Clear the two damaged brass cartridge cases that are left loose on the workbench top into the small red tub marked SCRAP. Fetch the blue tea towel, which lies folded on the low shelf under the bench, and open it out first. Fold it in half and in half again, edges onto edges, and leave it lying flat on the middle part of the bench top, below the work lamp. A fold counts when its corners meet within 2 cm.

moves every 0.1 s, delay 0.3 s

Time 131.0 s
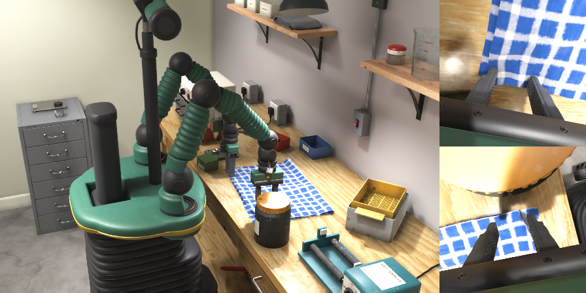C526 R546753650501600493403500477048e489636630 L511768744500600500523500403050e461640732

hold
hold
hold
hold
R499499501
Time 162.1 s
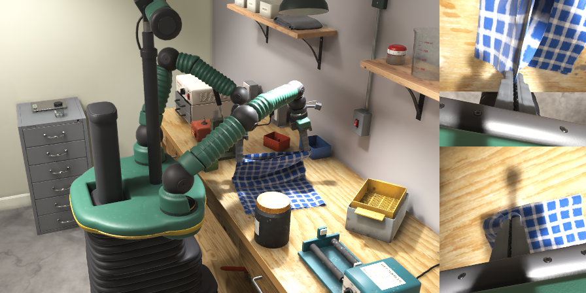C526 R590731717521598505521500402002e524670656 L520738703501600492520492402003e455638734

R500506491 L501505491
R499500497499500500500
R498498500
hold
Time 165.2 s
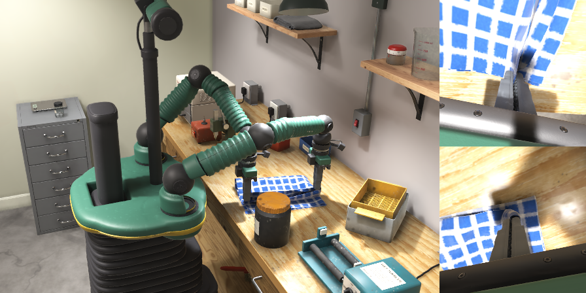C526 R596754688500600500521500402002e533677642 L526761676500600500521500402003e480651724

hold
R499501498 L499501499
R499504496 L499503498
R500505495 L500504497
R500504495500500500511 L500503497500500500510
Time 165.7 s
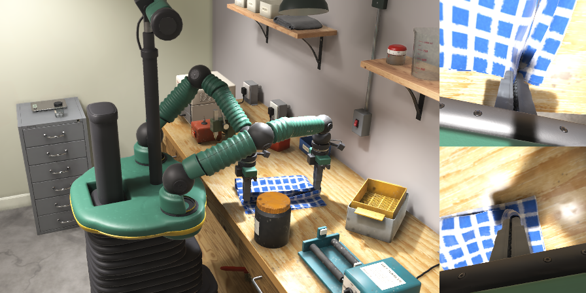C526 R596755688500600500521500402002e533678642 L526761676500600500521500402003e480651724

R500502495 L500502495
R500499494500500500516 L500500494500500500523
R500497493e502502493 L500499493
R499497492500500500513 L500498493500500499513
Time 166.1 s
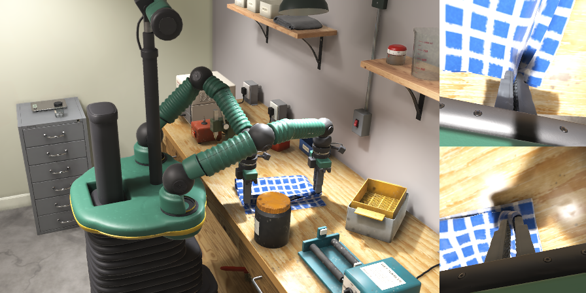C526 R597757686500600500521500402013e534678640 L527763674500600500521500402013e481652722

R500498492 L500498493
R500498493500500500513 L500498493500500500513
R500498493 L501499493
R500497494 L501499493e505506499
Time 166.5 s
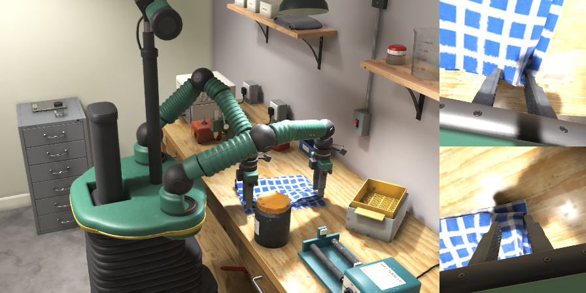C526 R598757682500600500521500402039e534677637 L527763671500600500521500402039e482653720

R499496496 L500497496e503503501
R499494499 L499494500e500500502
R498492502 L498491502
R498491504 L498488503
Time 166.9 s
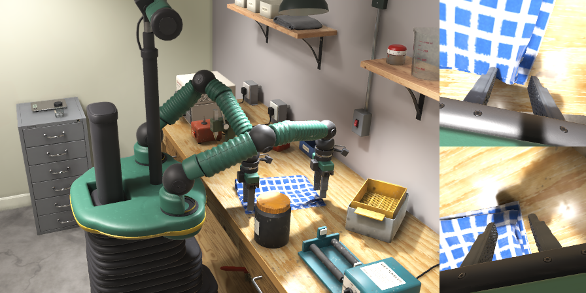C526 R598756680499600500521500402052e534677636 L528763668500600500521500402052e484655719

R498487507 L498482505
R498484508 L499478507
R498486507 L499481506
R498490505 L498486504
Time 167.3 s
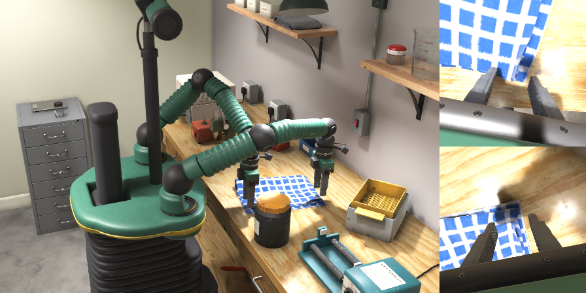C526 R598753681499600500521500402052e534676637 L528758669500600500521500402052e481652721

R498494503 L499492502
hold
L499499500
L498499501
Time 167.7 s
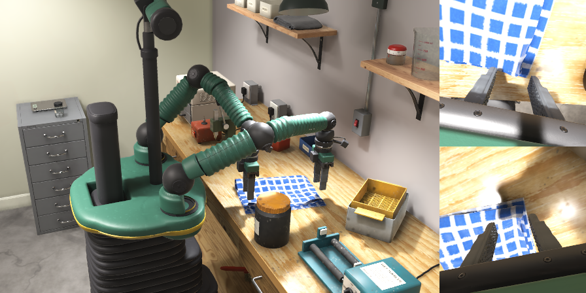C526 R598749683500600500521500402052e533676639 L528752671500600500521500402052e478650722

R498499501500500500478 L498499502500500500478
R497502506 L497502505
R496507513 L496505511
R494514523 L494510519
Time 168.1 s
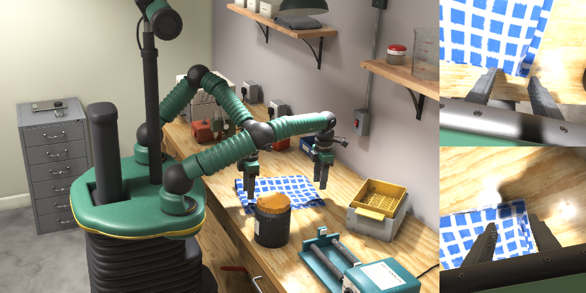C526 R598749683499600500521500402048e533676639 L528752671500600500521500402044e478650722

R492519530 L493515524
R493522524500500499500 L494516519
R496522512 L497514508
R499518500 L499510496
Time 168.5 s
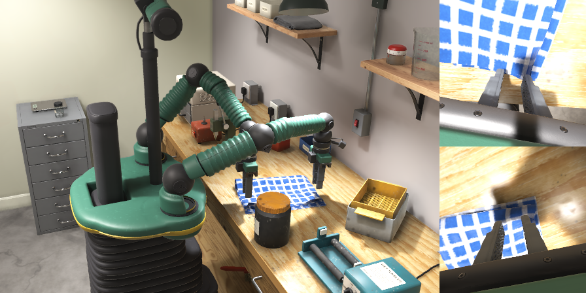C526 R596755692499600500521500402030e534680645 L526757678500600500521500402030e477649725

R501513493 L501506488e510508497
R502509491 L502504486
R502506490 L501505488
R502504490 L500507492
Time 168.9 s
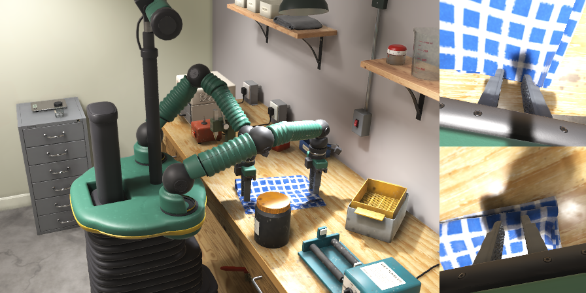C526 R596763694500600500521500402030e535683646 L526762678500600500521500402030e480651725

R502502490 L499509496
R503501489 L499507495
R503500489 L500504494
R502500490 L501501492
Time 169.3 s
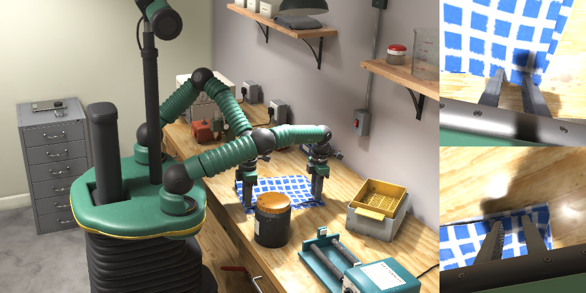C526 R597766690500600500521500402030e536683643 L526766674499600500521500402030e483654722

R502499492 L500500492
R501499493 L500499494
R501499494 L500499495
R500501497 L500501497
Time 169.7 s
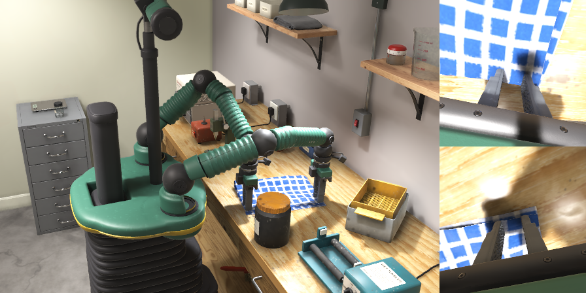C526 R599767685500600500521500402030e536683641 L527767671500600500521500402030e484655720

R499503499 L499503499
R498503500
hold
hold
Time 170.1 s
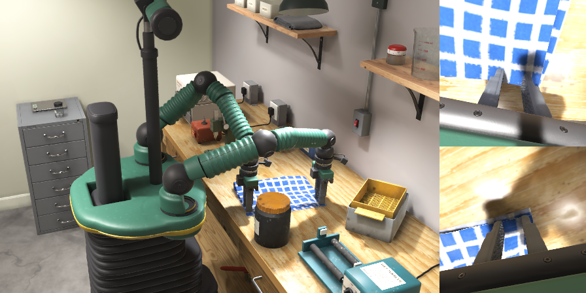C526 R600767684500600500521500402030e536683640 L527767670500600500521500402030e485656719

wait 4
R499500500500500500518 L499501500500501500518
R498493500 L499496501
R497485500 L499488501
R497475501e499495498 L500478502
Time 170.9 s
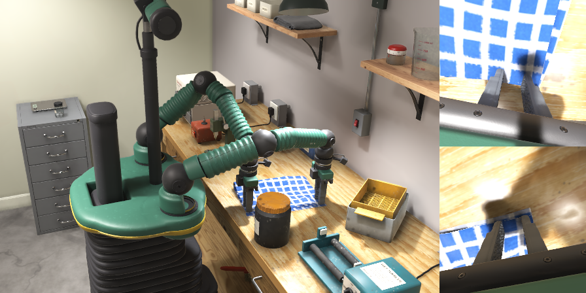C526 R600767684500600500521500402030e536683640 L527767670500600500521500402031e485656719

R496469502e498494500 L499472502
R496471502 L499475503
R496477502 L499481502
R497488501 L499489502
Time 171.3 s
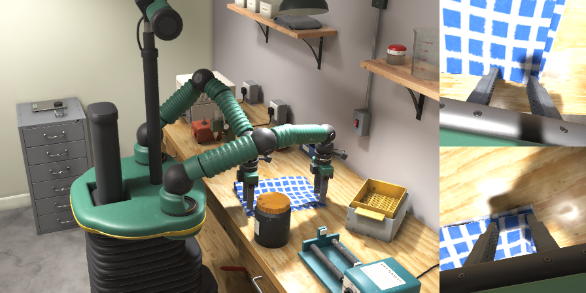C526 R599759684500600500521500402048e535680639 L527760670500600500520500402048e481652720

hold
R499499500
hold
R498498500500501500482 L499499501500500500522
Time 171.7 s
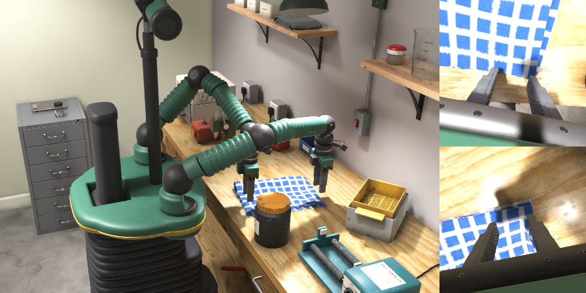C526 R598753684500600500521500402048e534678640 L527755671500600500520500402048e479651721

R492498499500504500500 L498498506500504500500
R486498497500509500500 L498497512500509500500
R479497495500514500500 L498497519500514500500e498500516
R473497494500517500500 L498497523500517500500e497500520
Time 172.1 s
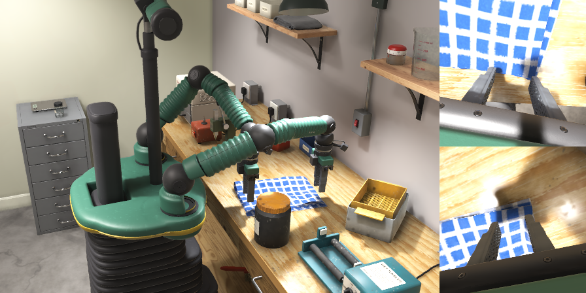C526 R598753684500600500518500402030e534677639 L527755671500600500518500402069e479650722

R471497493500518500500 L498497525500518500500
R471497492500519500500 L498496526500519500500
R471497492500519501500 L498496525500519500500
R472497493500519501500 L498496525500519500500
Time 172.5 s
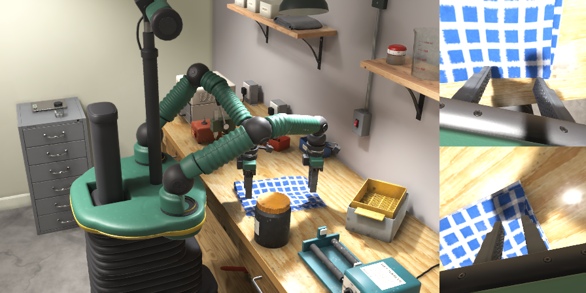C526 R588753682500600500495500400030e529666633 L527754680500600500495500400070e477650729

R472498493500519500500 L498497525500519500500
R472498493500519500500 L498497524500519500500
R471499493500519501500 L498498522500519500500
R471500493500519501500e485486495 L498498520501519500500e497505517
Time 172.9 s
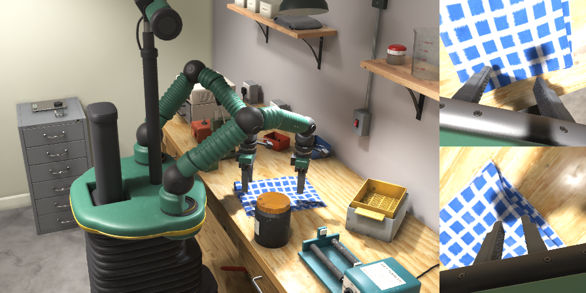C526 R576753678500600500467500406030e521656630 L527753691500600500467500406070e473649736

R472501493500519500500 L499499518501519500500
R472501493500519500500 L500500516500519500500
R471502493500519501500 L500501514500519500500
R470504493500519501500 L500501512500518500500
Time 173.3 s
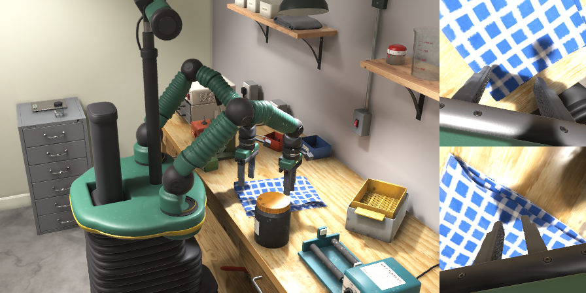C526 R564753675500600500442500419030e513649628 L527753699500600500442500419070e471650743

R471505493500518500500 L501501510500518500500
R471505493500519500500 L501502509500519500500
R471504493500519501500 L501502509500519499500
R471504492500519501500 L500501509500519499500
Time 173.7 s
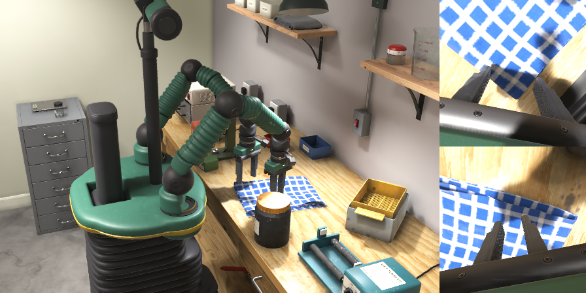C526 R552755672500600500421500438030e504643628 L527754705500600500422500438070e471652748

R471505492500519500500 L500501510501519500500
R471506493500518500500 L501502509501518500500e503510512
R477508491499515500500 L501505507500515500500
R483511490499511501500 L500509505500511500500
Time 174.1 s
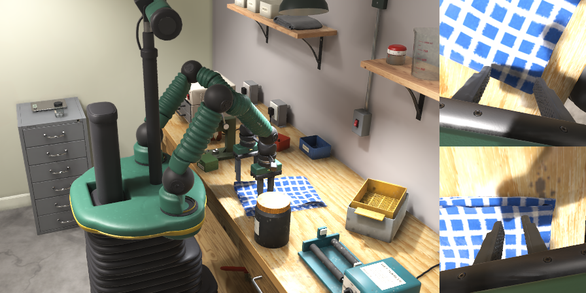C526 R540758669500600500407500463030e496638629 L528755709500600500407500463070e471655752

R491513489500506501500 L500512502500506500500
R498514489 L500514500
R500511491 L499512499
R500507494 L499509499
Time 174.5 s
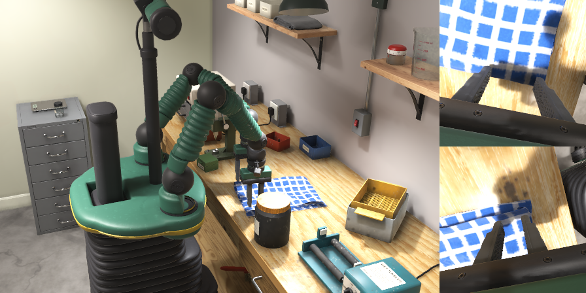C526 R533763665500600500402500479030e493637630 L528759711500600500402500479070e473659756

R499505497 L499509501
R499504499 L498509502
R499502500 L498508502
L499505502
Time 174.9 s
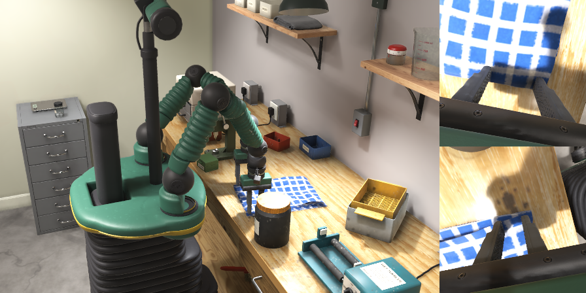C526 R533767663499600500402499480030e496638630 L529764711500600500402500479070e475661756

R499502499 L500505502
L499505502
L499503501
hold
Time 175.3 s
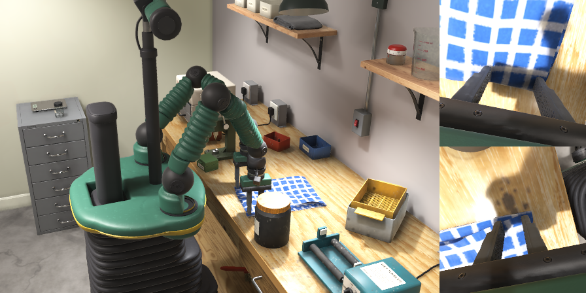C526 R534767663500600500402500480030e497638630 L528767712500600500402500479070e475662756

hold
hold
hold
hold
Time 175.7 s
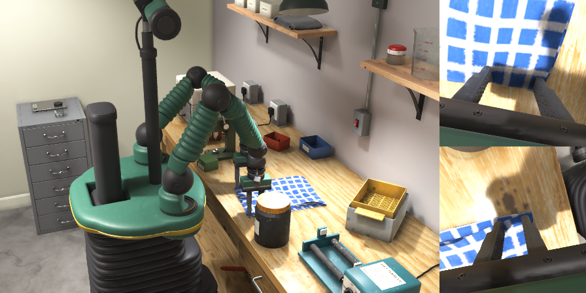C526 R533767663500600500402500480030e497639630 L528767712500600500402499479070e476662756

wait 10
L499501501
L500495501
L502488501
L509480502
L519476503
L532480506e512510498
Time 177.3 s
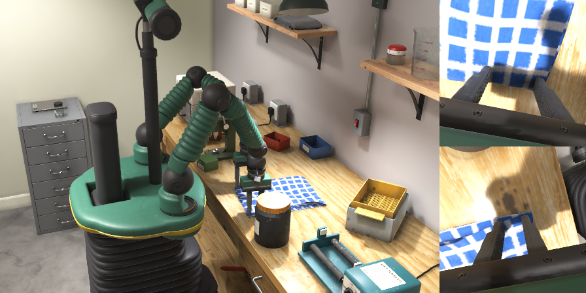C526 R534767663500600500402500480030e496639630 L529765712500600500402500479070e475661756

L543487508e522519496
L549492509e526523492
L550494510e528524487
L549497509e528527484
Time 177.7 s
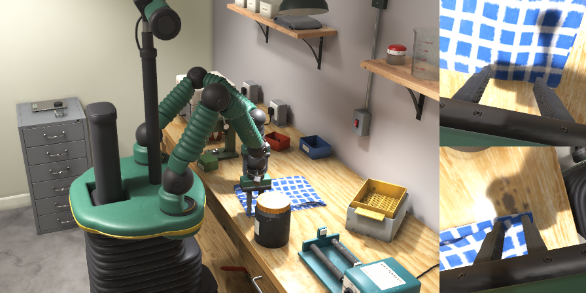C526 R534767663500600500402500480030e497639630 L541757715500600500402499479070e479664755

L547502509e527528481
L536509507e522526484
L523514505
L511515503
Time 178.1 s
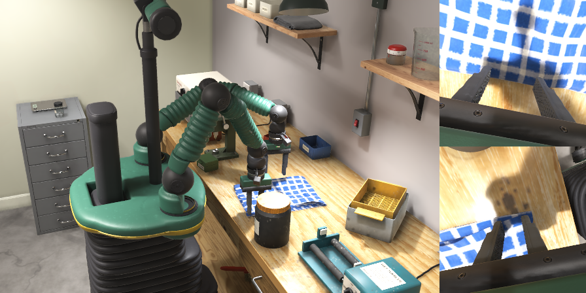C526 R534767663500600500402500480030e496639630 L562756719499600499402499479070e491676748

L503514501
L500512501
L499511501
L499509502
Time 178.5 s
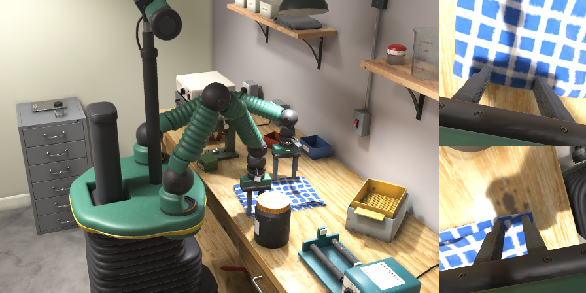C526 R534767663500600500402500480030e496638630 L568763720499600500402499479070e496682745

L499508503
L499506503
hold
hold
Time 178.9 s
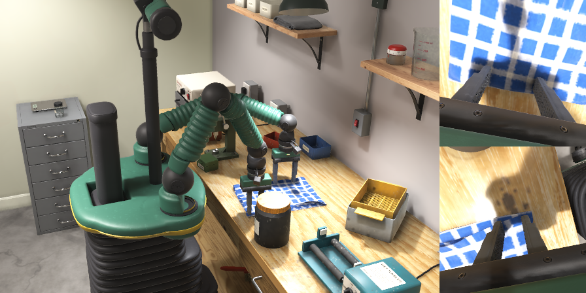C526 R533767663500600500402500480030e496638630 L568767721500600500402500479070e496683746

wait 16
R499501500 L499500501
R499495501 L498495502
R499488502500500500530 L496488502
R499480503 L494478502
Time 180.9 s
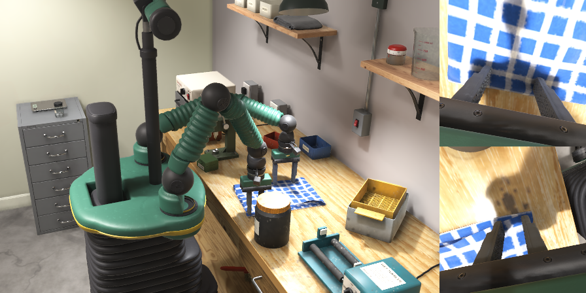C526 R534767663500600500402500480030e496639630 L568767721500600500402500479070e496683746

R498476504 L492472501
R498477504 L492474501
R499482503 L494481501
R499490501 L497489501
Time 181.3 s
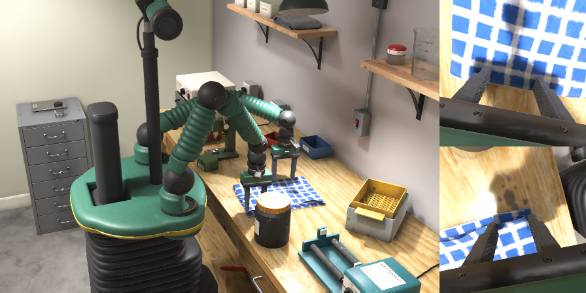C526 R534761664500600500402500480060e491636629 L566760722500600500402500479070e493679747

hold
hold
R499499500
hold
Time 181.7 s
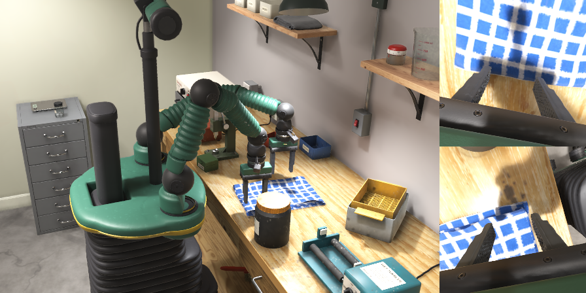C526 R533756665500600500402500480060e487635629 L565755723500600500402500479070e492676747

hold
L499499499
R500500500 L500499499
hold
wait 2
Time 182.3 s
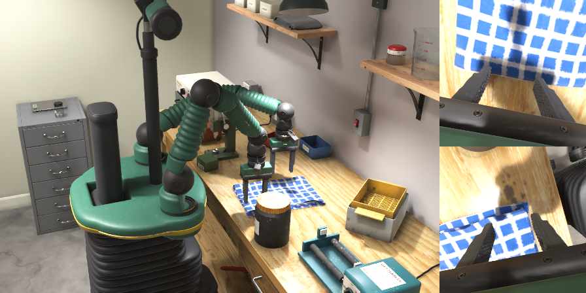C526 R534756665500600500402500480060e488635629 L565755722500600500402500479070e492676747

R498498500500496500478
R498499500500491500500
R498499500500487499500e504501496
R498500501500484499500
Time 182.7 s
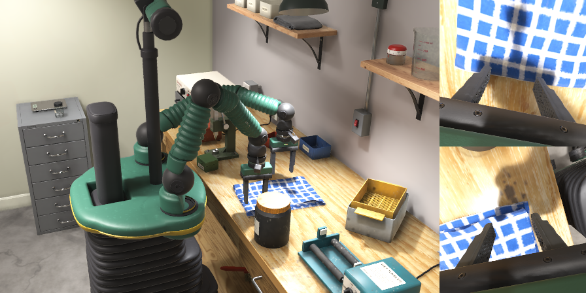C526 R534756665500600500402500479060e488635629 L565755722500600500402500479070e492676747

R498500501500482500500
R497500501500481500500
R497499501500482500500
R497499501500482500500
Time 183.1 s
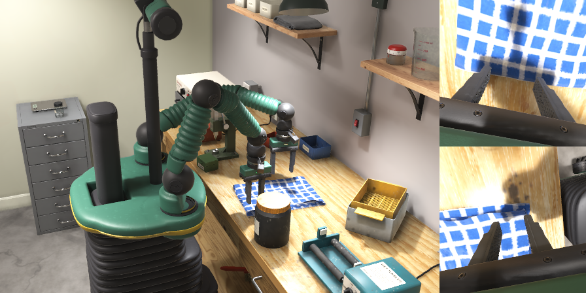C526 R533757665500600500410500456038e489635628 L565755722500600500402500479070e492676747

R497500501500482500500
R497500501501482500500
R498500501501482500500
R498500501500482500500
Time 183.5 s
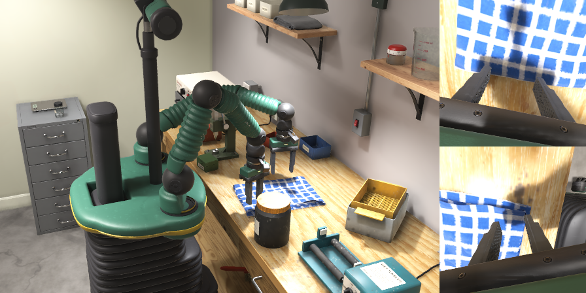C526 R532757666500600500425500434038e489635627 L565755722500600500402500479070e492676747

R497500501500482500500
R497499501500482499500
R497499501500482499500
R497499501501482500500
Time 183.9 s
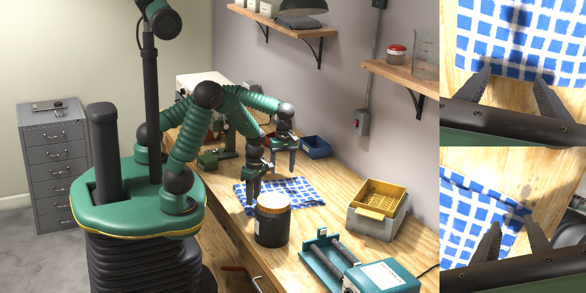C526 R532758666500600501446500416038e490636627 L565755722500600500402500479070e492676747

R498500501501482500500
R498500501500482500500
R497500501500482500500
R497499501500482500500
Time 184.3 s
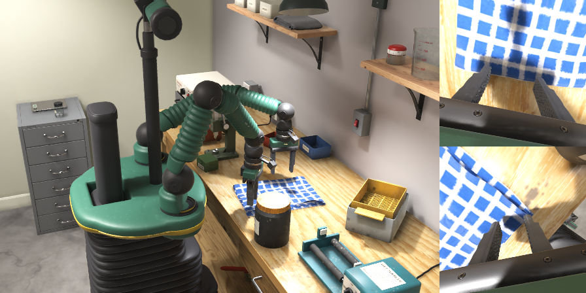C526 R531758667500600502470502404038e490636626 L565755722500600500402500479070e492676747

R497499501500482500500
R498500501500482500500e506503495
R498501501500483500500
R498502500500484500500
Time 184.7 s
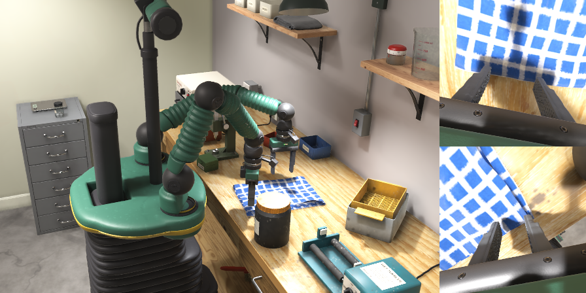C526 R530758667500600501497501400038e491636625 L565755722500600500402500479070e492676747

R498508499501489500500
R498515497501495500500
R499516495500498500500
R500513494
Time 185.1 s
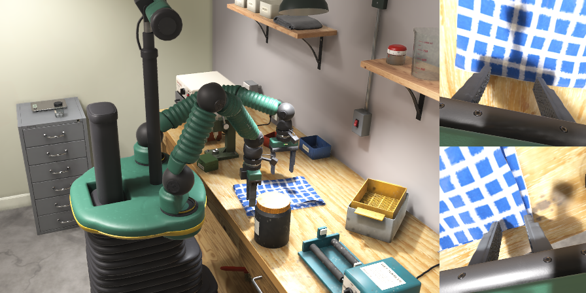C526 R530760667499600502519502402038e494637624 L565755722500600500402500479070e492676747

R499510495
R498508497500501499497
R499504499
R499502500500500500494
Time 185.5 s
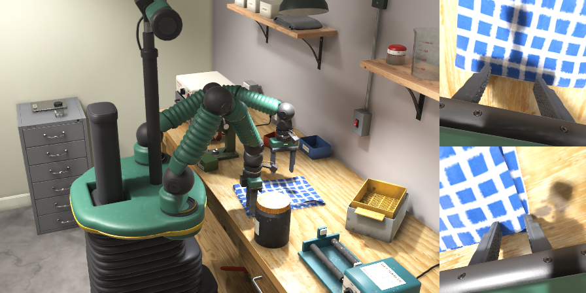C526 R530767665499600502521502402038e499640624 L566755722500600500402500479070e492676747

R499502501
R499502502500500500496
R498502502
R498502502500500500495
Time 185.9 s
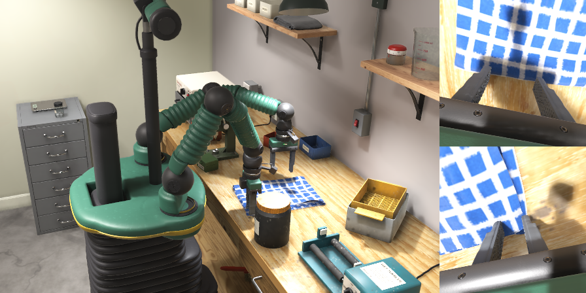C526 R530767665500600502521502402031e499640624 L565755722500600500402500479070e492676747

R498502503
hold
hold
hold
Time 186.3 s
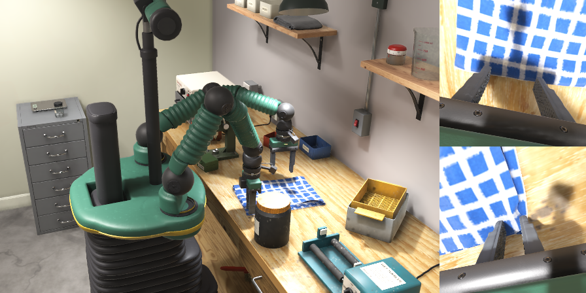C526 R530767666500600501521501402025e499640625 L565755722500600500402500479070e492676747

R499502500500500501505
R499502499500500501509
R499502498
R499502497500500500505
R499502496
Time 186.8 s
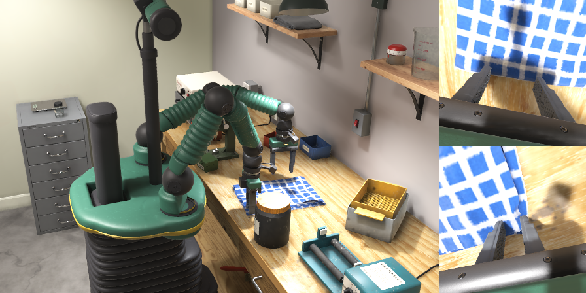C526 R530767666500600501521501402033e499640625 L565755722500600500402500479070e492676747

R500502496
R499502496
hold
hold
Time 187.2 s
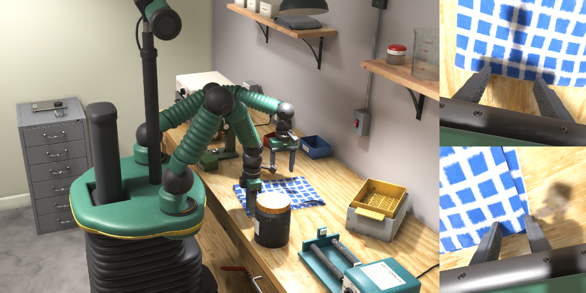C526 R530767666500600501521501402037e499640624 L565755722500600500402500479070e492676747

hold
R499499497
R499496497
R499491498
R500486500
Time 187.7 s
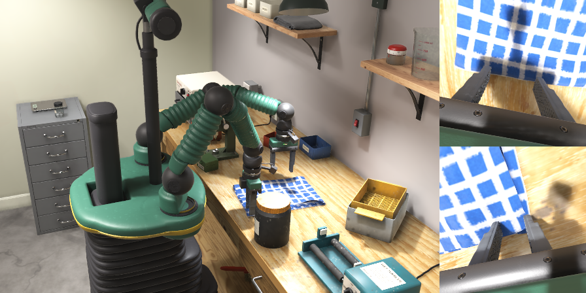C526 R530767666500600502521502402037e498639624 L565755722500600500402500479070e492676747

R502480501e490495495
R503475501e487494495
R503477500e487494497
R501483500
